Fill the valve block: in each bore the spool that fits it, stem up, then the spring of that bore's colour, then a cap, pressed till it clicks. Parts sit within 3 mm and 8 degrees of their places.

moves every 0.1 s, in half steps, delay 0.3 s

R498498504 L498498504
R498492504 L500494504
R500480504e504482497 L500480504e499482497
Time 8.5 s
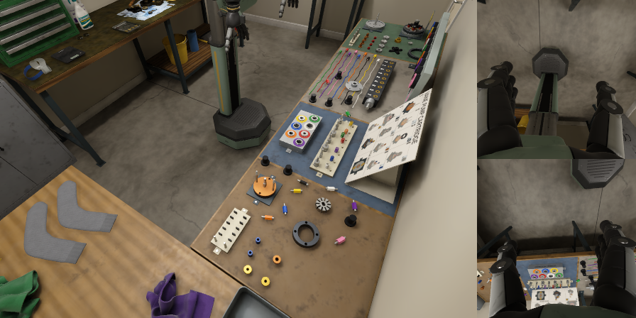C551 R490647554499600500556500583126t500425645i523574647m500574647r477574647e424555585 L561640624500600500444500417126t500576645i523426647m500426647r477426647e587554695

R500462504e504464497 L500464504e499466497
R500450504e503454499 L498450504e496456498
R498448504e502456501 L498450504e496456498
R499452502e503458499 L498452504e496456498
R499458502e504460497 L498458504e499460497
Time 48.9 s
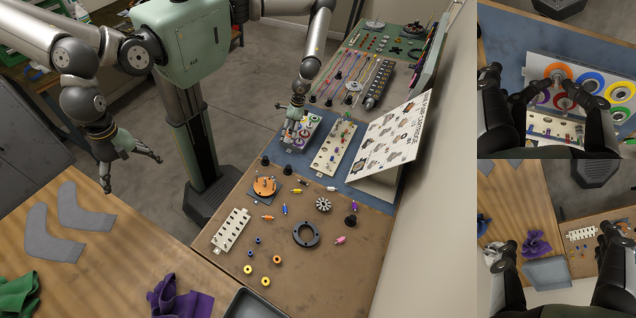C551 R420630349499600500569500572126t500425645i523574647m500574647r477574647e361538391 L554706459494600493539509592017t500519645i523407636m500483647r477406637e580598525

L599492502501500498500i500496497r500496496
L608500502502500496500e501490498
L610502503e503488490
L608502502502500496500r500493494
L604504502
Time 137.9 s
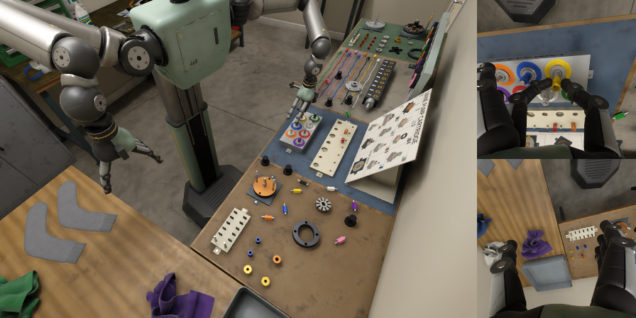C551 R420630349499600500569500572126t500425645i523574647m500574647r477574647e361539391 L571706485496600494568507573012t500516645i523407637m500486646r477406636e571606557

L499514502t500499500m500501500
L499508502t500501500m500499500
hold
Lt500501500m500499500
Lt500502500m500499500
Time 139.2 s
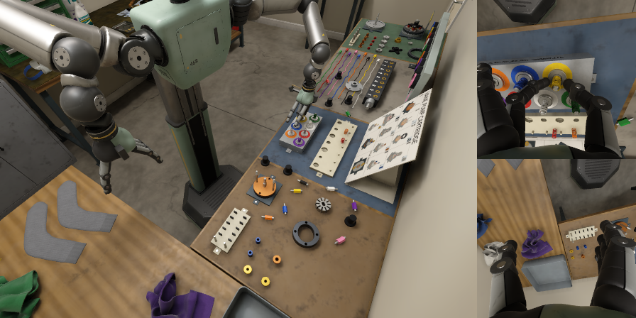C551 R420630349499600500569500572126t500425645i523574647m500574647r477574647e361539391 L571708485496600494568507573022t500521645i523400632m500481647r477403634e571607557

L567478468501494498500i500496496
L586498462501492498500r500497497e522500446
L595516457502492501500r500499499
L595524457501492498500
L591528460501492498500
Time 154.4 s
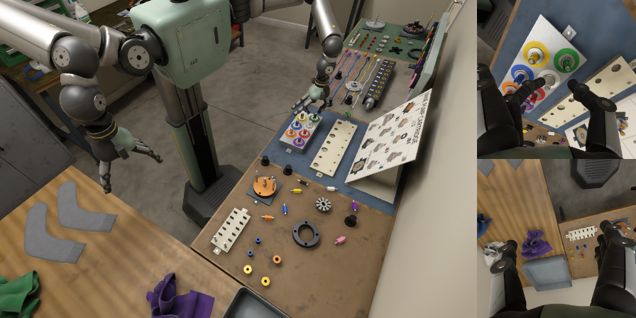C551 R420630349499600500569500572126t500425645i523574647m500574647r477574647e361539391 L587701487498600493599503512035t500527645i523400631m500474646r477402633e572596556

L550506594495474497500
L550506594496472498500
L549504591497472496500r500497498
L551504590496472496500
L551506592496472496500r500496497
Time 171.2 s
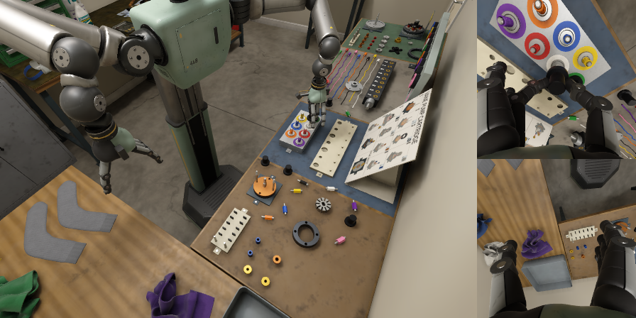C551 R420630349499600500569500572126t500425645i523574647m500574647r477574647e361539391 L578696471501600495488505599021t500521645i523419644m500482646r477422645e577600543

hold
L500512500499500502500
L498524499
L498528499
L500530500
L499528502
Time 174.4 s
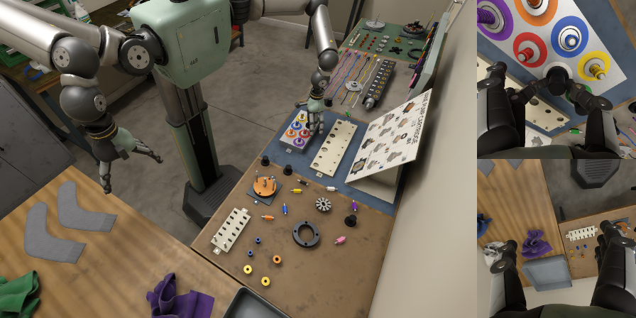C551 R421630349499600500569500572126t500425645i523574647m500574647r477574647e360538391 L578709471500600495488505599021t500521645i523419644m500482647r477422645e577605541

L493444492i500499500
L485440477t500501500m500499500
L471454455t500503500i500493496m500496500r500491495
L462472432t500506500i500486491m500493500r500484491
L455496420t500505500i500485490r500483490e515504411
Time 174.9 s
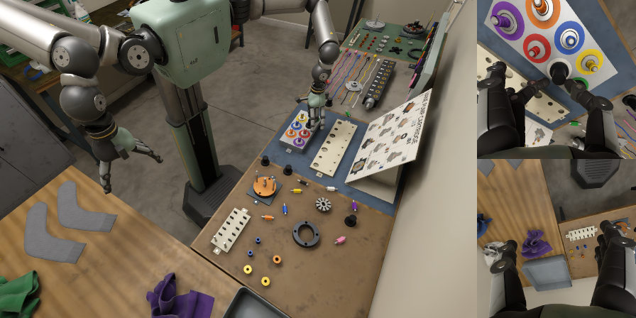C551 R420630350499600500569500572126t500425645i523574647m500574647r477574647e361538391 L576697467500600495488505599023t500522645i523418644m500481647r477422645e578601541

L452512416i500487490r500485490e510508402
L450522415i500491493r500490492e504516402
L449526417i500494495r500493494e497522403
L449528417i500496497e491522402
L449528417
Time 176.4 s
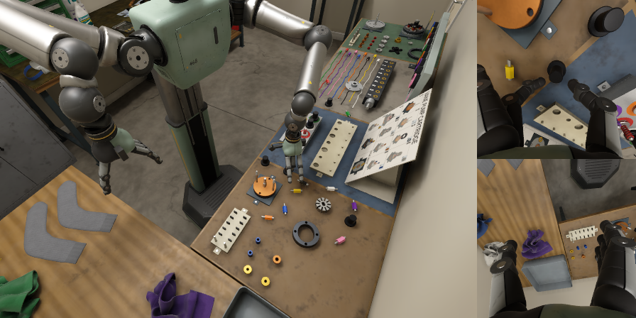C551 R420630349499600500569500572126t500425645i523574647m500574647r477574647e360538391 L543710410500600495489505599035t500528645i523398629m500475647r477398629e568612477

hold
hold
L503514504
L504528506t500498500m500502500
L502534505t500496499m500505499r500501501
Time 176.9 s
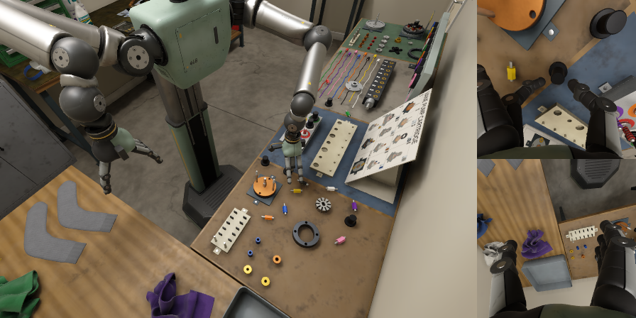C551 R420630349499600500569500572126t500425645i523574647m500574647r477574647e360539391 L543710410500600495489505599035t500528645i523398629m500475647r477398629e568612477

L500530504t500498500m500502500r500500501
L500520504t500496500m500504500
L500510504t500495500m500505500
L499504502
Lt500495500m500505500
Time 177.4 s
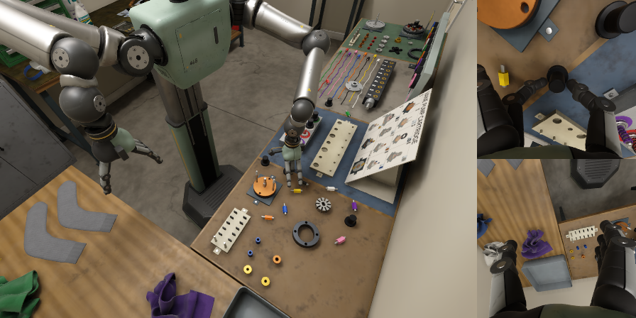C551 R420630349499600500569500572126t500425645i523574647m500574647r477574647e360539391 L544718410500600495489505599030t500525645i523398629m500477647r477397629e567617477

Lt500499500m500501500
Lt500497499i500501501m500506498r500501501
Lt500494498i500504503m500511496r500504504
L499496502t500493497i500507506r500506505
L499492502t500492497m500512496r500507506
L501476503i500506505m500511496r500506505
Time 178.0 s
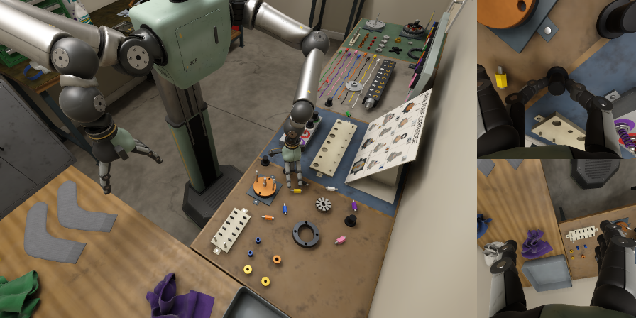C551 R420630349499600500569500572126t500425645i523574647m500574647r477574647e360539391 L544718410500600495489505599022t500522645i523399630m500482646r477399630e567617477

L503458508i500506505r500506505
L509438522t500493498i500506505r500506505
L520426541e529444532
L533430565e538430554
L543446586e538448577
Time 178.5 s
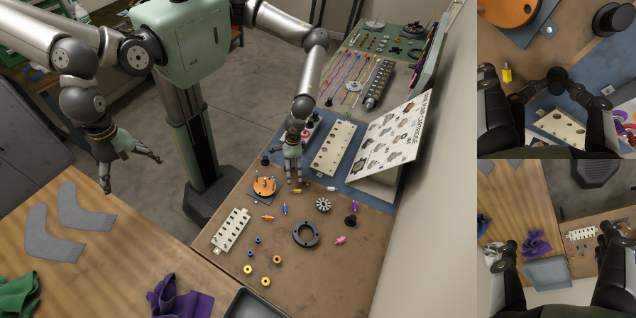C551 R420630349499600500569500572126t500425645i523574647m500574647r477574647e360539391 L544710412501600495489505599021t500521644i523408638m500482646r477408638e569613480

L547464595e533472592
L548474597e526478596
L550482598502498501500
L552484599
L548486593
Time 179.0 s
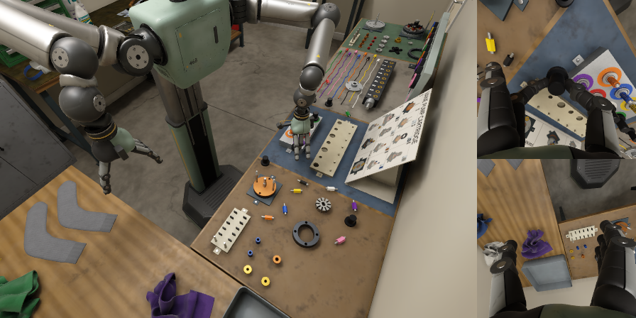C551 R420630349499600500569500572126t500425645i523574647m500574647r477574647e360538391 L556697433501600494489506599021t500521645i523412641m500482646r477412641e579600502

L543492586
L531502564
L520512541
L509510518
L502502505
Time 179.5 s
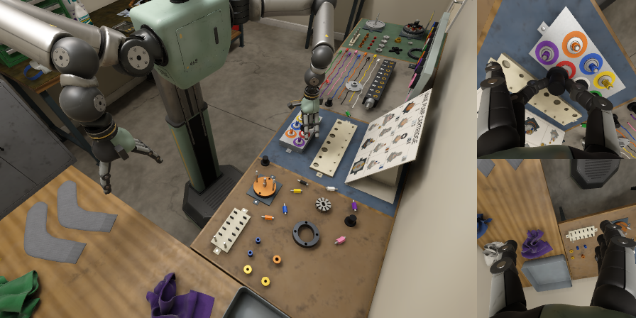C551 R420630350499600500569500572126t500425645i523574647m500574647r477574647e360539391 L568695457500600495488505599021t500521645i523412641m500482646r477412641e580599527

hold
hold
L497506501500500496500
L496514500499500493500
L496524500
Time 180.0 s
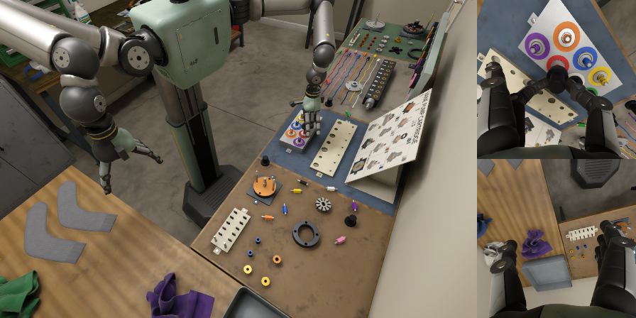C551 R420630349499600500569500572126t500425645i523574647m500574647r477574647e361539391 L569696458500600495488505599021t500521645i523412641m500482646r477412641e580599530

L497528501e500510491
L499528502e500508491
L499526502e500508491
L498520504
L499512502
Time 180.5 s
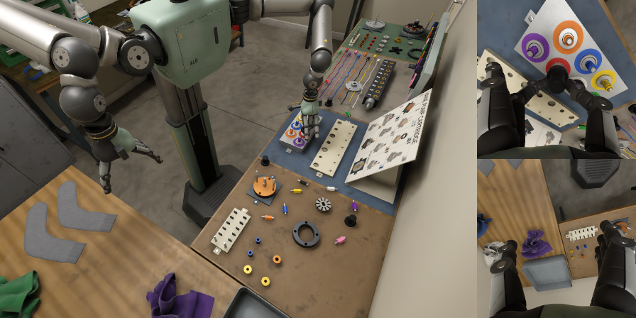C551 R420630349499600500569500572126t500425645i523574647m500574647r477574647e361538390 L569702458503600495488505599021t500521645i523412641m500482646r477412641e580601527

L499508502
L499508502
L499516502
L499522502
L498526504
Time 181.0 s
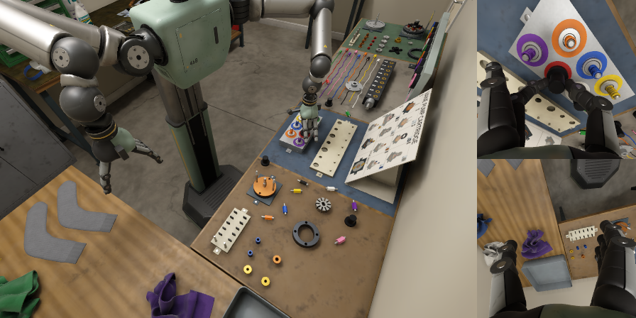C551 R420630349499600500569500572126t500425645i523574647m500574647r477574647e361539391 L569707458503600495488505599021t500521645i523412641m500482646r477412641e580603527

L498528504
L498524504
L499526502
L499530502
L498532504
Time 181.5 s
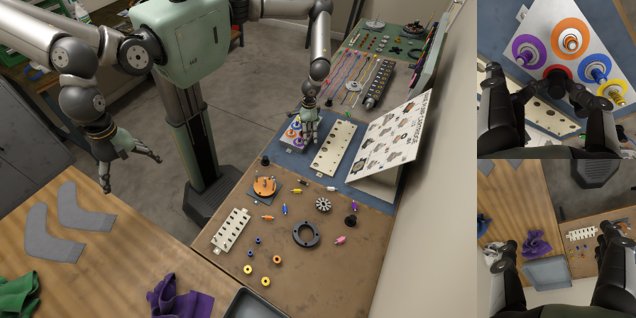C551 R420630349500600500569500572126t500425645i523574647m500574647r477574647e361538390 L569710458504600495488506599020t500521644i523412641m500483645r477412641e580605526

L498520504
L498508504
L498502504
L498496504
L498492504
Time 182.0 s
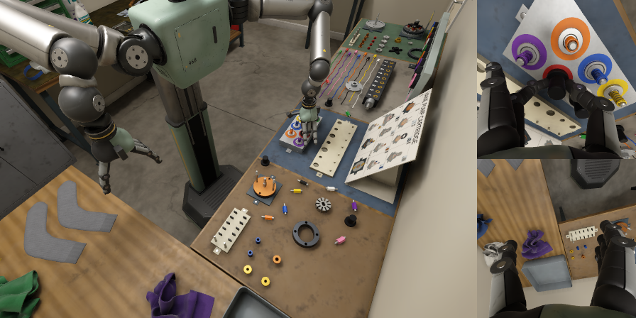C551 R420631349499600500569500572126t500425645i523574647m500574647r477574647e361539390 L569710458504600495488505599021t500521644i523412641m500483645r477412641e580605526

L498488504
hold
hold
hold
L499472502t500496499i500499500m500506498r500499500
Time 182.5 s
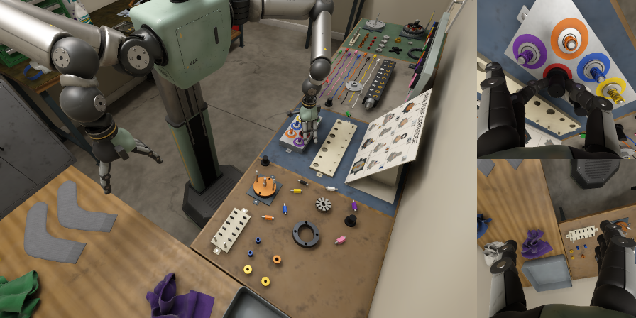C551 R420630349499600500569500572126t500425645i523574647m500574647r477574647e361539391 L569709458503600495488505599021t500521645i523412641m500482646r477412641e580605527

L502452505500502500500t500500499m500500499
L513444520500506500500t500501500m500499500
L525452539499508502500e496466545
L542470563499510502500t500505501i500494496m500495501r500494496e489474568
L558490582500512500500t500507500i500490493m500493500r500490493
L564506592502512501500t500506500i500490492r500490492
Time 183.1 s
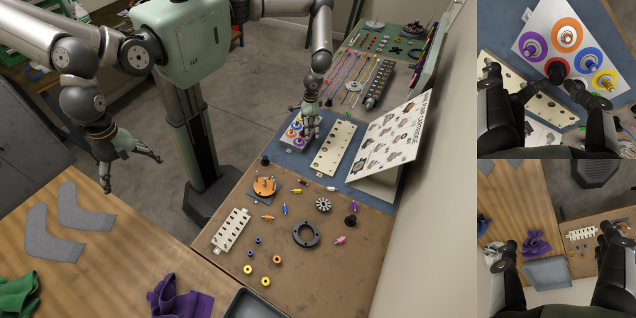C551 R420630349499600500569500572126t500425645i523574647m500574647r477574647e360539391 L571700460503600495491506599021t500521644i523412640m500482646r477412641e579599533

L566512593501512503500t500504500i500493494r500493494
L564512592501514503500i500496496m500498500r500496496
L565512590500514500500i500492493r500492493
L563512589500514500500i500492493r500492493
L564512592500512500500
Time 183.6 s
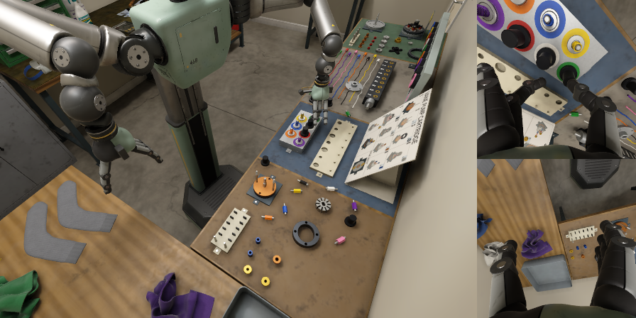C551 R421630349499600500569500572126t500425645i523574647m500574647r477574647e361539390 L589699485501600494503505600034t500527645i523404635m500475646r477404635e573598555

L562512591500512500500
L561512588500514500500
L560518586500514500500i500498498
L553524573502512501500
L535530551503508499500
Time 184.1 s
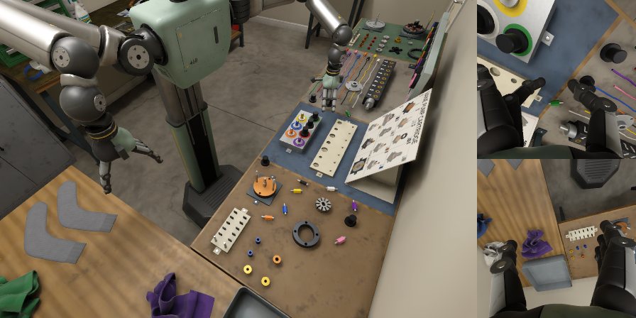C551 R420630349499600500569500572126t500425645i523574647m500574647r477574647e361539390 L605703507500600494514506599035t500527645i523399631m500475646r477399631e567598566

L518532527501506498500e508500488
L506520510
hold
hold
L497498501
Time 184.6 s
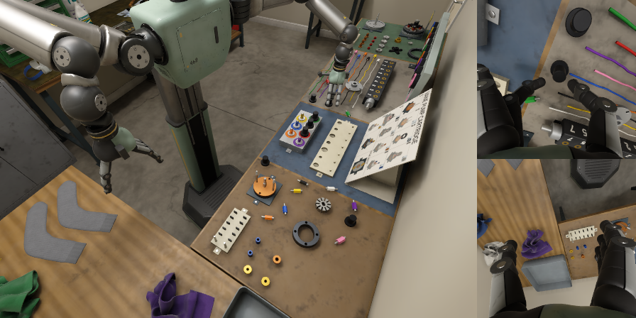C551 R421630349499600500569500572126t500425645i523574647m500574647r477574647e361538390 L616710521499600495523506597035t500527645i523399631m500475646r477399631e567599565

L497502501
L497514501
L496526503t500499500i500498498m500501500r500498498
L496530503t500498500m500503500r500499499
L497530501t500495499i500501501m500508498r500501501
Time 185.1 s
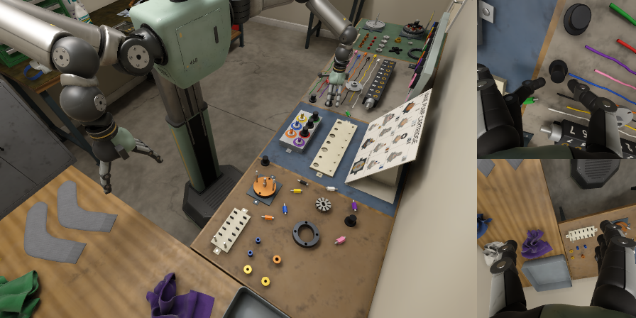C551 R420630349499600500569500572126t500425645i523574647m500574647r477574647e361538390 L616711521499600495523505597035t500527645i523399631m500475646r477399631e568599564

L497520501t500498500i500498498m500502500r500498498
L497508501t500496500m500503500
Lt500496500m500502501
Lm500503501
Lt500496500m500504500
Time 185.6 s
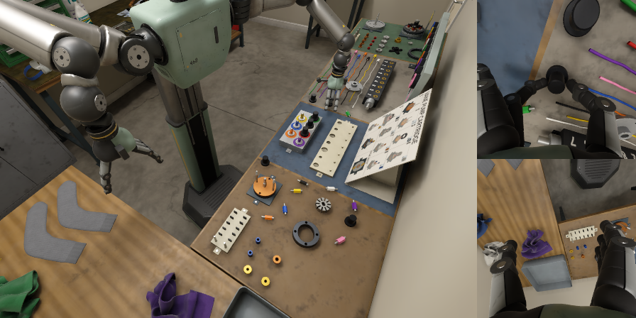C551 R421630349499600500569500572126t500425645i523574647m500574647r477574647e361538390 L616718522499600495523505597027t500524644i523400632m500479646r477400631e569601562

Lt500500501m500501500
Lt500497499i500498498m500506498r500499499
Lt500494498i500502501m500510496r500502502
Lt500493497i500505504m500511496r500506504
Lt500492498i500506505m500511497r500507505
L497488501i500505503r500507505
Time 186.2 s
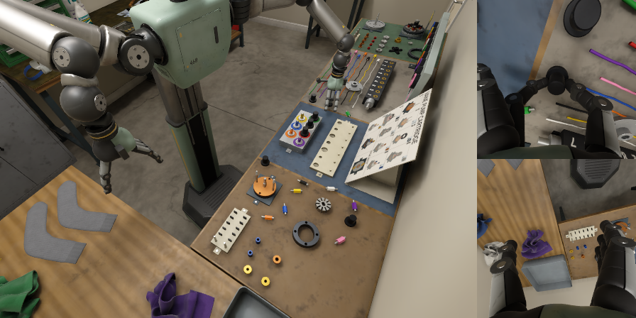C551 R421630349499600500569500572126t500425645i523574647m500574647r477574647e361538390 L616718522499600495523505597022t500521645i523402633m500481646r477401632e569601562

L496470500500502500500i500503502r500507504
L491452496500504500500i500502502m500511496r500507504
L481436488500508500500i500505503r500507504
L465430472500512500500i500504502r500507504
L445436457500514500500i500501501r500507504
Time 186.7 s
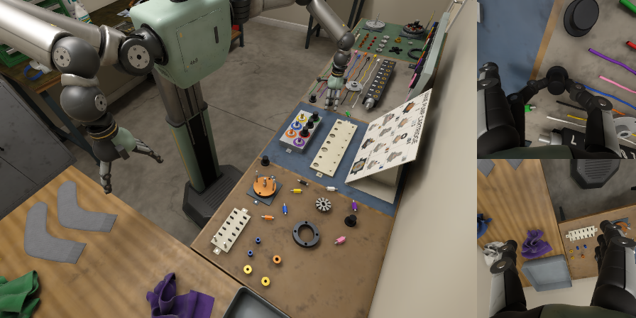C551 R421630349499600500569500572126t500425645i523574647m500574647r477574647e361538390 L615713521499600495524505597021t500520645i523409639m500482646r477412640e567600565

L431452446502516501500r500507503
L424466438502516501500
L422476437500514500500
L420482436499514502500
L419486438499516502500
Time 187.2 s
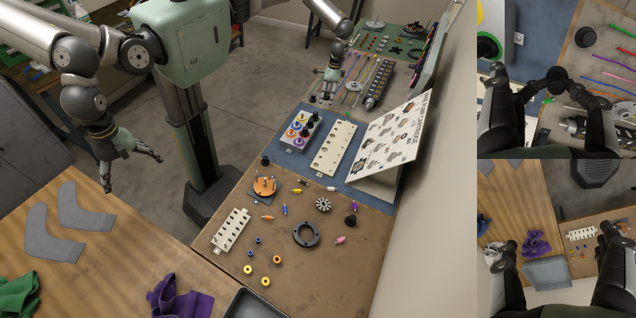C551 R420630349499600500569500572126t500425645i523574647m500574647r477574647e361538390 L600699509499600496537505593021t500521645i523414642m500482646r477421644e565597569

L421486439500516500500e522496469
L422488441500514500500e526490461
L431490446499512502500e523498458
L442498456499510502500e521502461
L460510472499508502500
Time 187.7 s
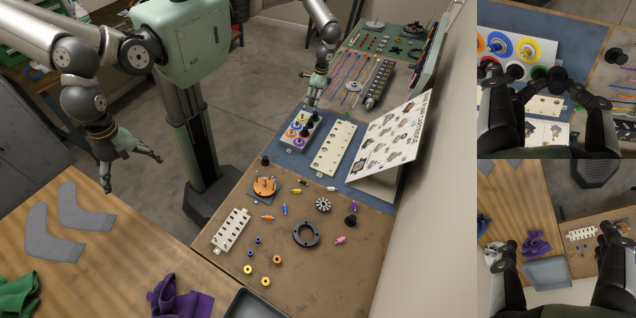C551 R420630349499600500569500572126t500425645i523574647m500574647r477574647e361538390 L579695492498600496549504587021t500521645i523413641m500482646r477422645e569596562

L478512485500506500500
hold
L497500501
hold
hold
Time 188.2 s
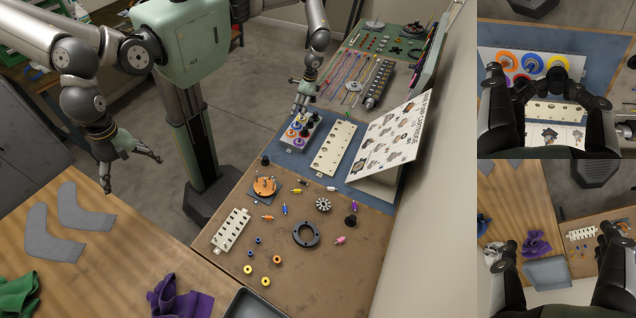C551 R420630349499600500569500572126t500425645i523574647m500574647r477574647e361538390 L570696485498600496555504583021t500521645i523413641m500482646r477422645e573597556

L502510501
L504522500
L504530500
L501530503
L499528502
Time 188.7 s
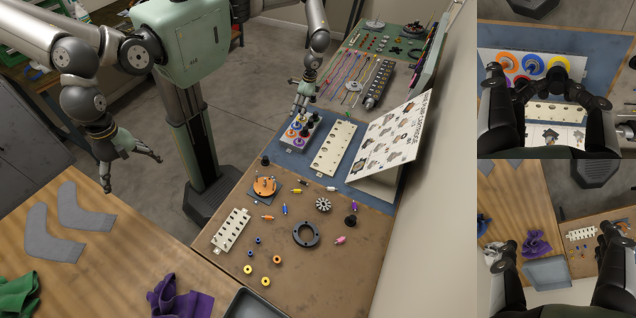C551 R420630349499600500569500572126t500425645i523574647m500574647r477574647e361538390 L570698485497600496555505583021t500521645i523413641m500482646r477422645e573598555

L498526504
L497518501
L497512501
L499510502
L499508502
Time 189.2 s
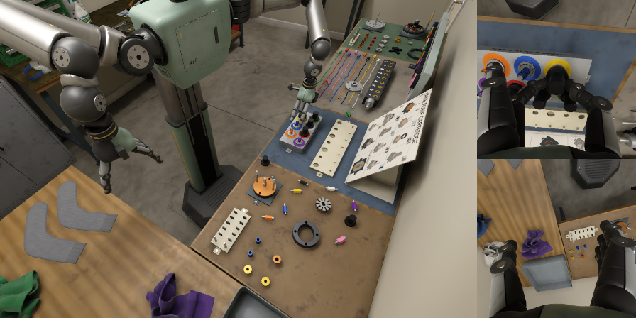C551 R420630349499600500569500572126t500425645i523574647m500574647r477574647e361538390 L571706485497600496555505583021t500521645i523413641m500482646r477422645e573600553

L497510501
L497512501
L499518502
L499524502
L499526502m500509497
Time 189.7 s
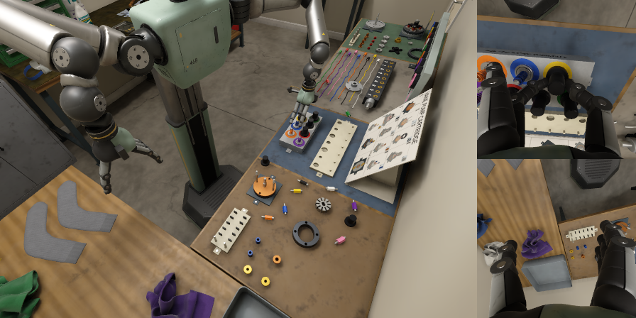C551 R420630349499600500569500572126t500425645i523574647m500574647r477574647e361538390 L571709485498600496555505583020t500521645i523413641m500482646r477422645e574601552

L499528502m500510497
L499530502
L499532502
L499520502
R506498501 L504502500500500500500
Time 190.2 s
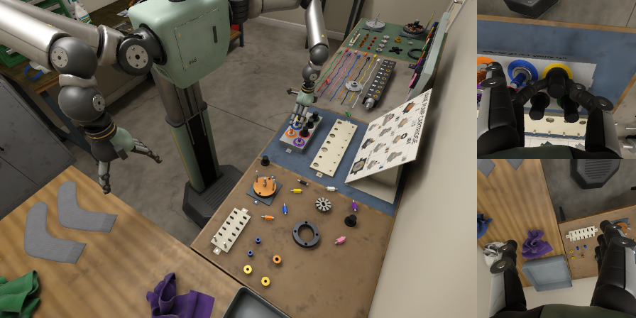C551 R420630349500600500569500572126t500425645i523574647m500574647r477574647e361538390 L571710485499600496555504583021t500520644i523413641m500482644r477422645e574602551

hold
hold
L502504501
hold
hold
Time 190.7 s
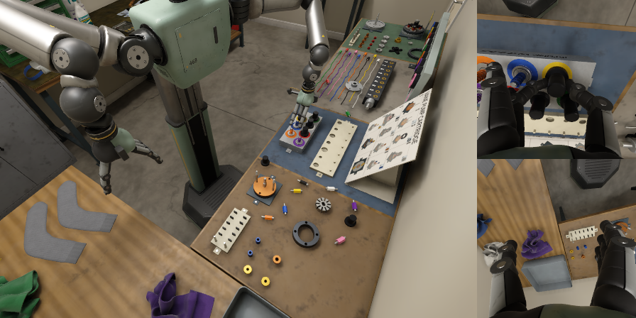C551 R420630349499600500569500572126t500425645i523574647m500574647r477574647e361539390 L571710485499600497555503583021t500520644i523413641m500482645r477422645e574602551

L502504501499500502500
L499504502
L499500502499500502500
L499494502
L500494500
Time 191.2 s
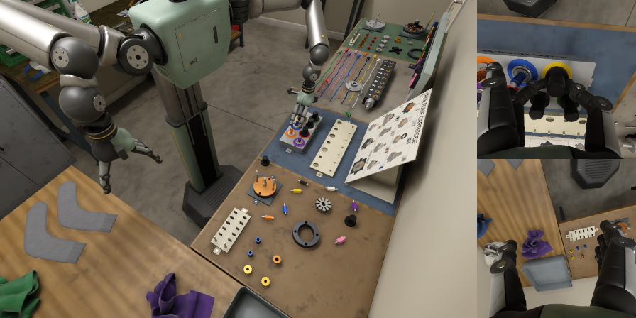C551 R420630349499600500569500572126t500425645i523574647m500574647r477574647e361538390 L571710485498600496555504583021t500520644i523413641m500481645r477422645e574602552

hold
hold
L499474502t500496499i500499499m500508498
L501454503500502500500t500499500i500499500m500502500
L506442514500506500500t500501500m500499500
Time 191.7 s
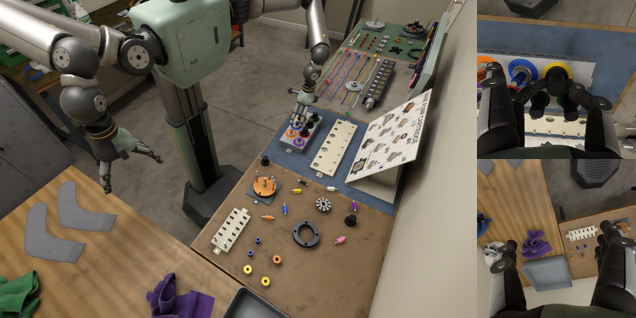C551 R420630349499600500569500572126t500425645i523574647m500574647r477574647e361539390 L571710485497600496555505583021t500520645i523413641m500481646r477422645e574602552

L513440533500510500500i500499499
L524462559499514502500t500504500i500495497m500496500r500493497
L537488579499516502500t500507500i500490493m500493500r500487493
L544514591500518500500i500489492r500482490
L549530595500518500500r500484490
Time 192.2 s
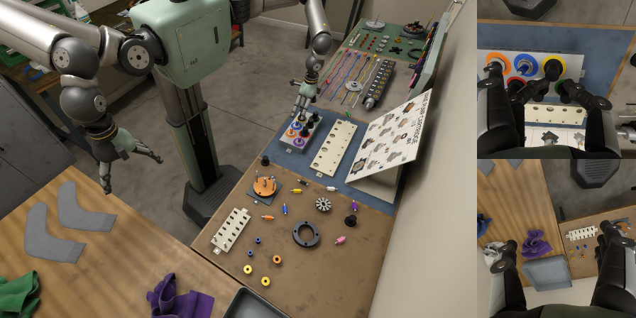C551 R420630349499600500569500572126t500425645i523574647m500574647r477574647e361538390 L574697489497600496560505580022t500521645i523413641m500481646r477422645e569597562

L547538595500518500500i500494495r500488491
L544538591500518500500i500495495r500493494
L542536587500518500500i500496496
L540534582501516498500
L533526565501512498500
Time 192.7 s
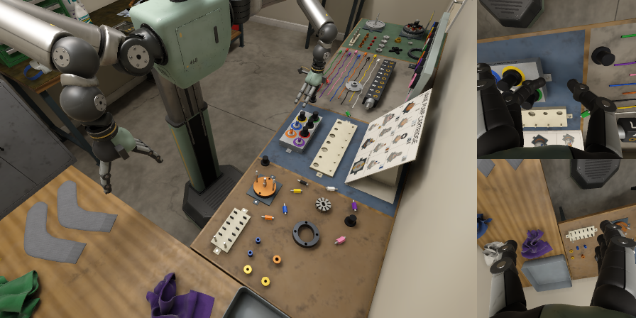C551 R421630349499600500569500572126t500425645i523574647m500574647r477574647e361539390 L586703514496600496572506569035t500527645i523401632m500474646r477401633e559597576

R497500501 L521518548500510500500r500496496
L510508525
L501502507r500497498
hold
Lr500496496
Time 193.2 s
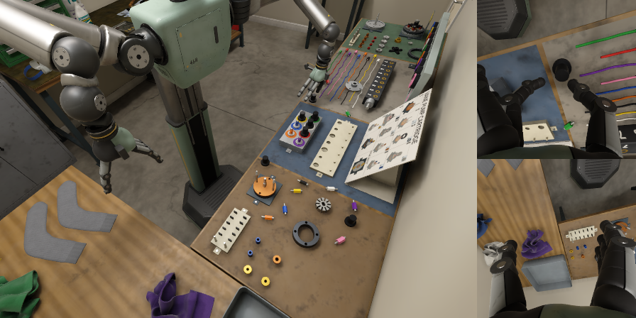C551 R421630349499600500569500572126t500425645i523574647m500574647r477574647e361539390 L595711531495600497580506560035t500527645i523398629m500474646r477401632e557598579

Lr500498498
hold
L499506502
L499518502499500497500
L497528501t500498500m500502500
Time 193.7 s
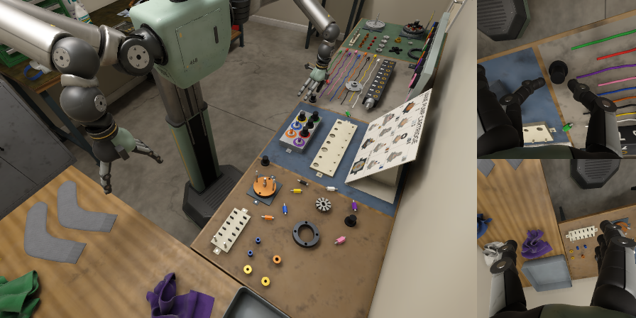C551 R420630349499600500569500572126t500425645i523574647m500574647r477574647e361539390 L595711532495600497580506560035t500527645i523398629m500474646r477398629e557598579

L497532501t500497499i500501501m500504499r500501501
L498526499500500500500t500499500i500499500m500500501r500499500
L500514500t500496500m500503501
L497504501t500496501m500503501
L497500501t500495500m500505500
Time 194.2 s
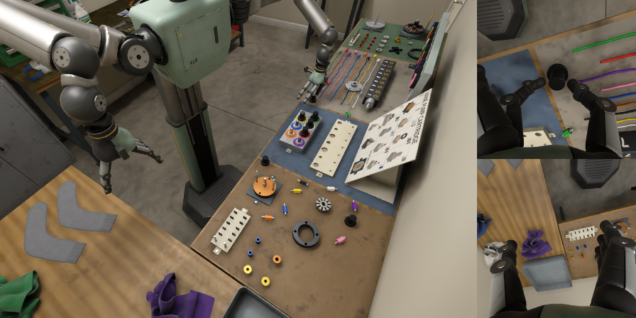C551 R420630349499600500569500572126t500425645i523574647m500574647r477574647e361539390 L596718532496600496580505560032t500526645i523398629m500476646r477398629e559599576

Lt500495500m500506500
Lt500494500m500506500
Lt500499500m500501500
Lt500497499i500502502m500506498r500501500
L497496501t500494497i500505504m500511495r500503503
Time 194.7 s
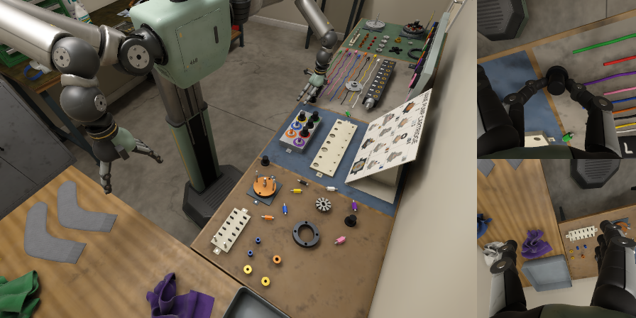C551 R420630349499600500569500572126t500425645i523574647m500574647r477574647e361539390 L596719532496600496580505560023t500521645i523397629m500480647r477398630e559599576

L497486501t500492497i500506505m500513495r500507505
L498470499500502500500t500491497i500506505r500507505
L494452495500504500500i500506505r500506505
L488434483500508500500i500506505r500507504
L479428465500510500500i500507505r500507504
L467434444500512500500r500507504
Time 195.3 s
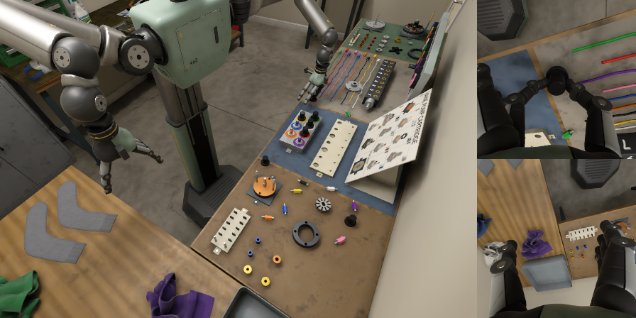C551 R421630349499600500569500572126t500425645i523574647m500574647r477574647e361539390 L595713531496600496581505559021t500520645i523404635m500482646r477406636e557598578

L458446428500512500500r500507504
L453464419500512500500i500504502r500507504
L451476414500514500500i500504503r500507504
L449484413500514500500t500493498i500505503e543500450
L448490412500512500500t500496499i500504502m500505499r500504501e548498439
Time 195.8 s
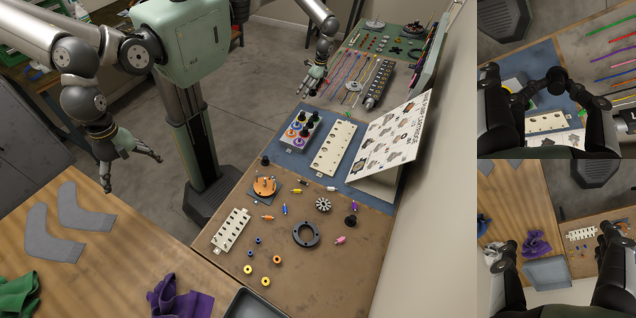C551 R420630349499600500569501572126t500425645i523574647m500574647r477574647e361538390 L588698518496600497586505551021t500520645i523411640m500482646r477416642e558597577

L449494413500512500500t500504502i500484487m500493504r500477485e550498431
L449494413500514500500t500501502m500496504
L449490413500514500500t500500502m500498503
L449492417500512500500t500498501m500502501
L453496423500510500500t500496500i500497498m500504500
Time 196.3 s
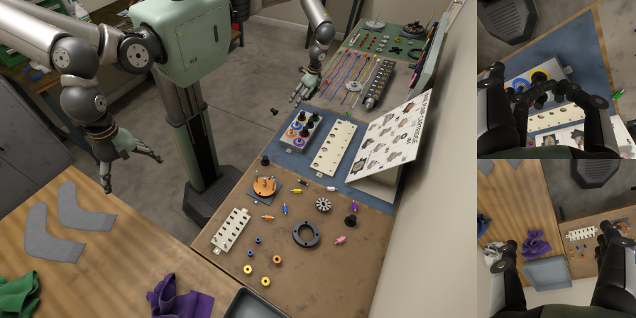C551 R420630349499600500569500572126t500425645i523574647m500574647r477574647e361538390 L573695492496600498592504538007t500514644i523405635m500489645r477405636e570597561

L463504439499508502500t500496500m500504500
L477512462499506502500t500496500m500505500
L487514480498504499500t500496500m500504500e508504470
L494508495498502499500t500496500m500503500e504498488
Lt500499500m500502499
